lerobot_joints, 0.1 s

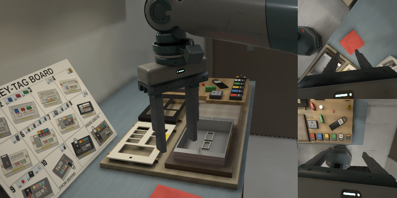R joints 99 33 -83 116 -78 97 -96, 509 -117 202, 0 0 -100, 0 -100 0, 128. L joints 104 78 -95 77 -88 99 -34, 522 689 169, 0 -1 -100, 55 83 -1, 64. Torso joints 633. Base. Camera 303 1181 469, 46 -81 -36, -88 -46 -7
{"right_j1.pos": 99.3, "right_j2.pos": 33.2, "right_j3.pos": -83.0, "right_j4.pos": 116.3, "right_j5.pos": -77.7, "right_j6.pos": 97.2, "right_j7.pos": -95.6, "right_grip.pos": 100, "left_j1.pos": 104.1, "left_j2.pos": 78.1, "left_j3.pos": -94.8, "left_j4.pos": 77.0, "left_j5.pos": -88.5, "left_j6.pos": 99.5, "left_j7.pos": -34.4, "left_grip.pos": 50, "t1.pos": 632.7, "forward.pos": 0.0, "left.pos": 0.0, "turn_left.pos": 0.0}

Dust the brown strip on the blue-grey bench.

{"right_j1.pos": 99.3, "right_j2.pos": 33.3, "right_j3.pos": -83.0, "right_j4.pos": 116.3, "right_j5.pos": -77.7, "right_j6.pos": 97.2, "right_j7.pos": -95.7, "right_grip.pos": 100, "left_j1.pos": 97.1, "left_j2.pos": 79.1, "left_j3.pos": -96.6, "left_j4.pos": 74.7, "left_j5.pos": -88.7, "left_j6.pos": 90.3, "left_j7.pos": -12.4, "left_grip.pos": 50, "t1.pos": 632.7, "forward.pos": 0.0, "left.pos": 0.0, "turn_left.pos": 0.0}
